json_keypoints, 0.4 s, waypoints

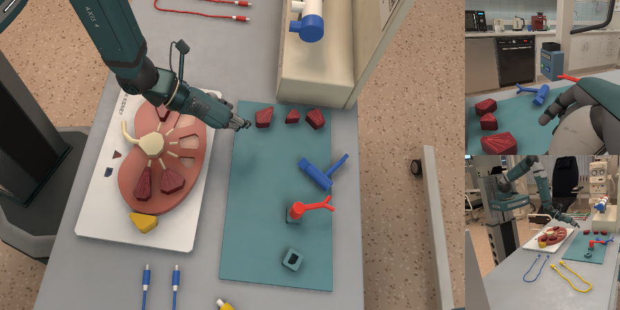R 622 181 932, 37 58 -73, 90 -41 13, 30, tips 15 16 124, 15 78 125, 6 43 74. Camera 779 -253 1664, -15 42 -90, 90 44 5
{"arm": {"points": [578.0, 112.1, 1019.4, 599.8, 191.4, 928.6, 644.8, 171.1, 935.3], "thumb": [14.9, 15.7, 124.4], "index": [15.2, 77.9, 125.1], "middle": [6.1, 43.2, 73.8]}}

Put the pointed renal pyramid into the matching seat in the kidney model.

{"arm": {"points": [584.5, 140.3, 994.1, 614.0, 241.4, 931.3, 657.5, 216.1, 931.2], "thumb": [14.9, 14.9, 124.4], "index": [15.2, 78.4, 124.9], "middle": [6.1, 44.0, 73.3]}}
